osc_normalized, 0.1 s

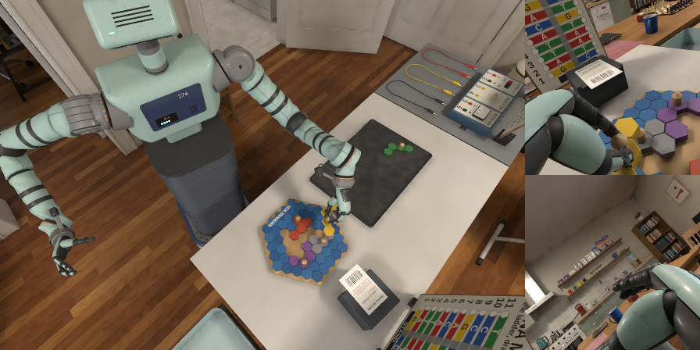R 336 -421 147, 58 80 13, 77 -59 22, 81, tips 13 -10 103, 18 89 104, 3 90 105. L 583 274 96, 1 -47 -88, -100 4 -3, 3, tips 13 -29 104, 13 -51 106, 6 -37 55. Base. Camera 795 -47 930, -47 22 -85, 48 87 -4

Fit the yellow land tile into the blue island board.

[0.000, 0.000, 0.000, 0.000, 0.000, 0.000, -1.00, 0.000, 0.000, 0.000, 0.000, 0.000, 0.000, 0.000, 0.000, 0.000, 0.002, -0.048, -0.002, 0.001, -0.003, -0.106, 1.00, 0.000, 0.000, 0.000, 0.000, 0.000, 0.000, 0.000, 0.000, 0.000, 0.000, 0.000, 0.000]
